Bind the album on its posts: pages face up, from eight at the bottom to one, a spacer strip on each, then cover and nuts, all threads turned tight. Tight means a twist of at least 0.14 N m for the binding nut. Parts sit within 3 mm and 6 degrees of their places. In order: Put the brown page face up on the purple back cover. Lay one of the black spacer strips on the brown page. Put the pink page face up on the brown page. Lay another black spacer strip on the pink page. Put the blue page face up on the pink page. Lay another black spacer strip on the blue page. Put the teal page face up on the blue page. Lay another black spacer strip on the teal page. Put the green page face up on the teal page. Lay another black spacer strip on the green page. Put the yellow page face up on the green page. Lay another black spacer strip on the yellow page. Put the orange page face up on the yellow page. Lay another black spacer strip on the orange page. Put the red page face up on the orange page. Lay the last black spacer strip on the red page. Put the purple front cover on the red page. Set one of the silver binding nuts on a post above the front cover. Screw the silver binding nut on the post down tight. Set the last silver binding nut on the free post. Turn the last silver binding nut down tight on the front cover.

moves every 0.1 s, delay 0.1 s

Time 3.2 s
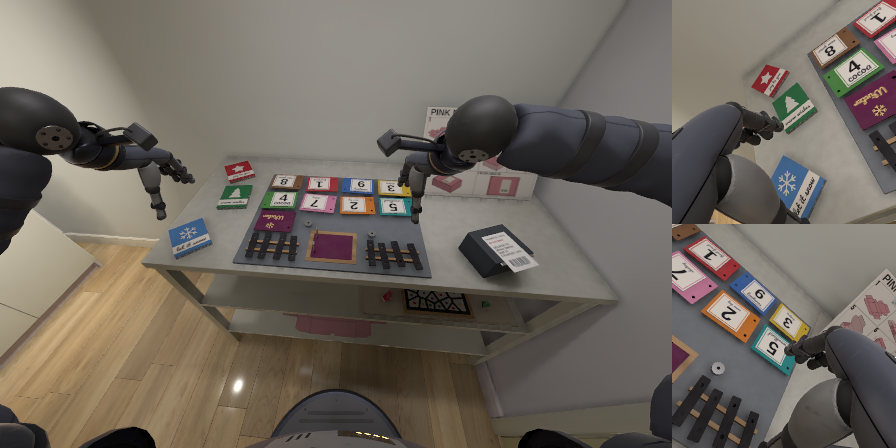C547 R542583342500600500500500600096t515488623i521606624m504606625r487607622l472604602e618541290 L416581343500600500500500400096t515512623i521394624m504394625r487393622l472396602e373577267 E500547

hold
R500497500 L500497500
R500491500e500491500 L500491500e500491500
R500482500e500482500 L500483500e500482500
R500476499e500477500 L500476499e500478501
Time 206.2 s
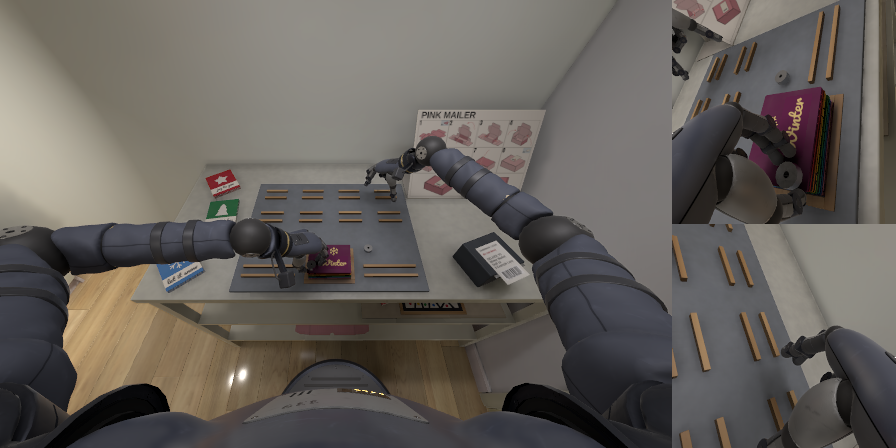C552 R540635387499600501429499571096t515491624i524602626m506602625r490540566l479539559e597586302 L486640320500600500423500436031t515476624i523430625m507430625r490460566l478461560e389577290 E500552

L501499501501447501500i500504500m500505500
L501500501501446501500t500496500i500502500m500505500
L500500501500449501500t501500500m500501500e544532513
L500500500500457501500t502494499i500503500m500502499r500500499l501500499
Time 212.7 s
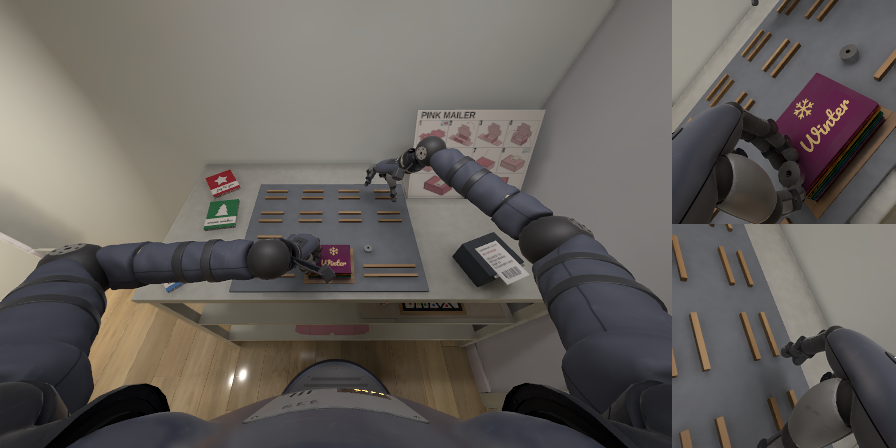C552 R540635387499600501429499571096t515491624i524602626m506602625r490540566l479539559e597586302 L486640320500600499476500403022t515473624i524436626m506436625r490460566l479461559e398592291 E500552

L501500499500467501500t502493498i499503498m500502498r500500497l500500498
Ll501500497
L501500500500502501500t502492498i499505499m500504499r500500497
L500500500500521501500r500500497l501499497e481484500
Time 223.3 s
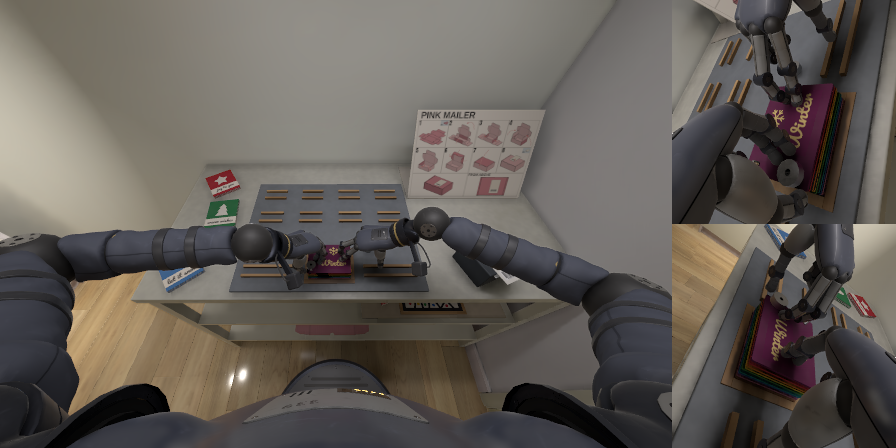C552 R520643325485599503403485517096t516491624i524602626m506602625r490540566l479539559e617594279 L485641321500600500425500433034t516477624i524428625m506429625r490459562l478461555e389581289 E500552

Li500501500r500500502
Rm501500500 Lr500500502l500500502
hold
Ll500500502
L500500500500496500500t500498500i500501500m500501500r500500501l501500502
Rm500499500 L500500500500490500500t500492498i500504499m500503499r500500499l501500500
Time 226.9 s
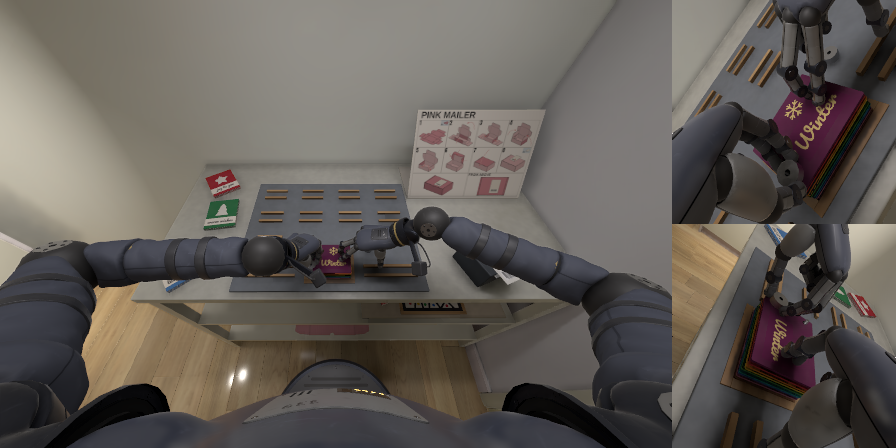C552 R520643325485599503403485517096t516491624i524602626m506602625r490540566l479539559e617594279 L486640320499600500450500413017t518470624i523437625m506438625r490458557l478459552e393587290 E500552

L500500500500510499500t498479493r500499499l500499499
L500500500500505499500
Lt498476491i498512496m500511495r500499499
Lt498473489i498514495m500513494
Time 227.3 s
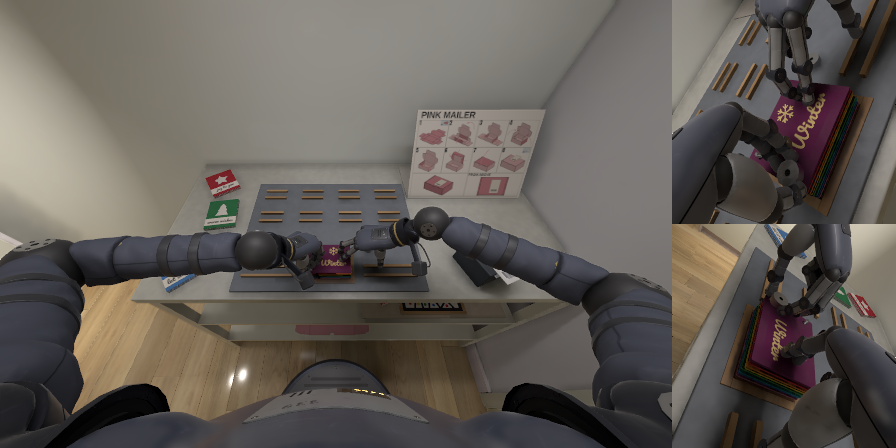C552 R520643325485599503403485517096t516491624i524602626m506602625r490540566l479539559e617594279 L486641320500600500439500421017t517470624i523437625m506438625r490457556l478458551e391584289 E500552

Lt498470488i498515495m500514494
hold
hold
hold
Lt499477492i498511496m500511495
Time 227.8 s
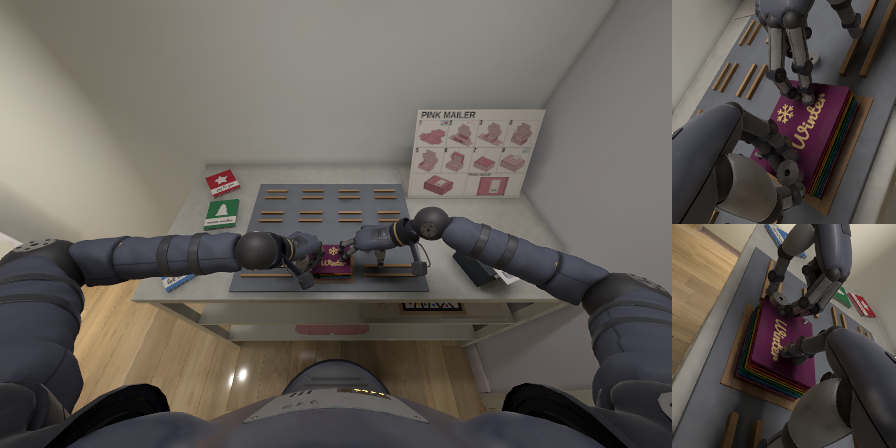C552 R520643325485599503403485517096t516491624i524602626m506602625r490540566l479539559e617594279 L486640320500600500439500421017t516470624i524438625m506438625r490457556l478458551e390584289 E500552

Lt500492498i499504499m500504499
Lt500501500i500499500m500499500
Lt500502500i500498500m500498500
Lt500503500i500497500m500497500
Lt500503500i500496500m500496500
Rm499499501 Lt499506500i500494500m500493500r500502504l500502503
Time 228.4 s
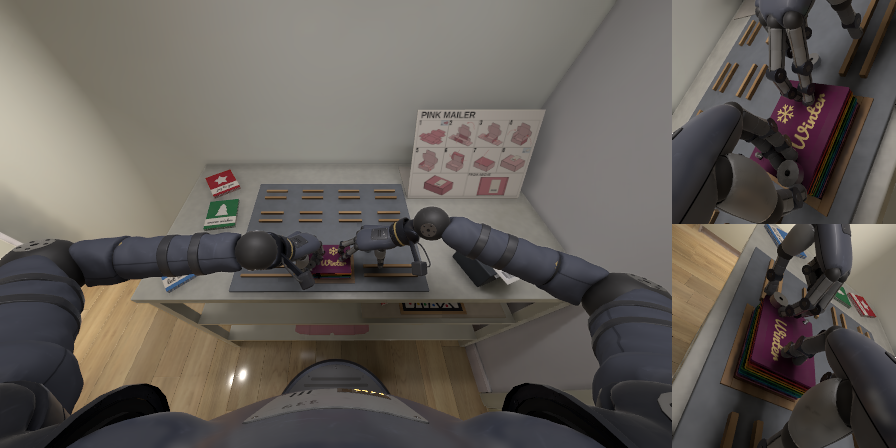C552 R520643325485599503403485517096t516491624i524602626m506602625r490540566l479539559e617594279 L486640320500600500439500421023t517473625i523435625m506435626r490457556l478458551e390584289 E500552

Lt499504500r500501503l500501503
L500500501m500497500r500502507l501502506
Lt499500500r500501504l501501503
Ll501502503
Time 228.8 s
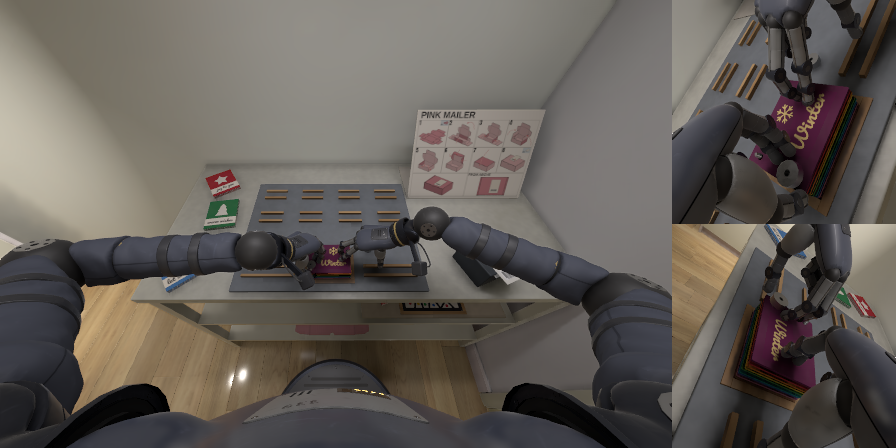C552 R520643325485599503403485517096t516491624i524602626m506602626r490540566l479539559e617594279 L486640321500600500439500421033t516477625i523429625m506429626r490459560l478460554e390584289 E500552

Lr500500502l501501503
Rm500499500 L500500500r500500502
Lr500500502
Lr500500502l500500501
L500500500500499500500t500499500i500501500m500501500
L500499500500493500500e504501503
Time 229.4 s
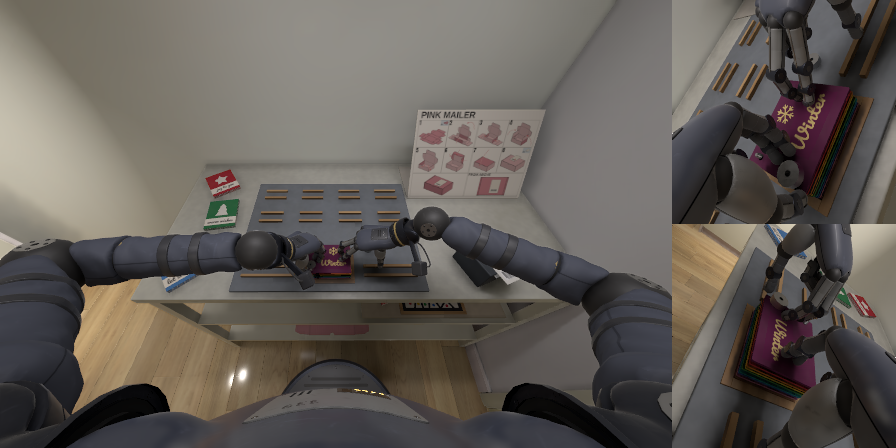C552 R520643325485599503403485517096t516491624i524602626m506602625r490540566l479539559e617594279 L486640321500600500439500420033t515477625i523429625m506429626r490460565l479461559e391584289 E500552

L500499500500487500500
L501499500500488500500
L501500500500491500500
Rm500498501
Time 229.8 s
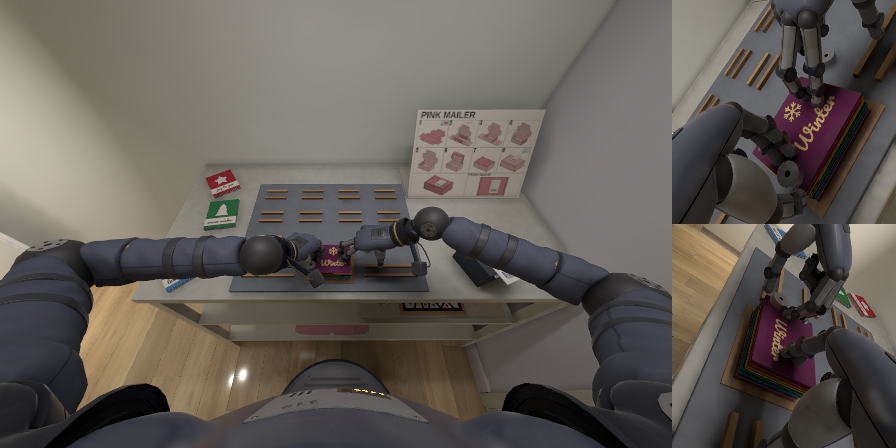C552 R520643325485599503403485517096t516491624i524602626m506602625r490540566l479539559e617594279 L486640320500600500452500412032t515476625i523430625m506430625r490460566l479461559e392586290 E500552

L500500500
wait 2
Lt500491500i500509500m500505500
L499501500t500490500i500511500
Lt500495500i500506500m500506500
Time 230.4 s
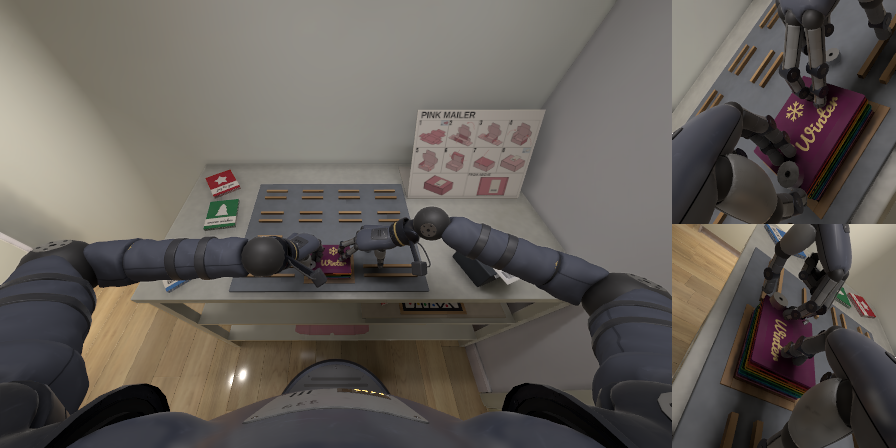C552 R520643325485599503403485517096t516491624i524602626m506602625r490540566l479539559e617594279 L486640320500600500454500411029t515475625i524432626m506431626r490460566l479461559e393587290 E500552

Lt500501500m500506500
Lt500498499i500503499m500501499
Lt501485496i499509498m500505498r500500499l500499499
Rm500498500 Lt502473491i498514496m499509495r500500497l501499498
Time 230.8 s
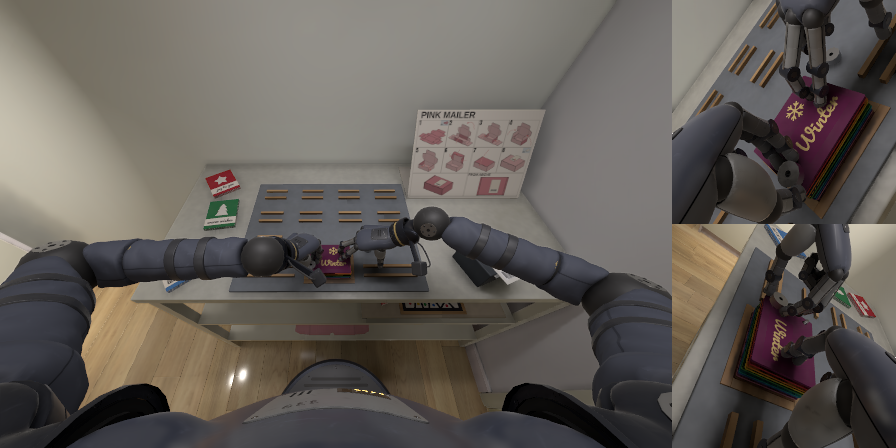C552 R520643325485599503403485517096t516491624i524602626m506602626r490540566l479539559e617594279 L486640320500600500454500411021t516472625i524437626m506436626r490460566l479461559e393587290 E500552

Lt502470489i497515495m499512495l501500497
Li497515495m499513495r500500497l501500497
Lt502470488i497517494m500514494r500500497
L499500501500503501500t502469487r500500497l500500498
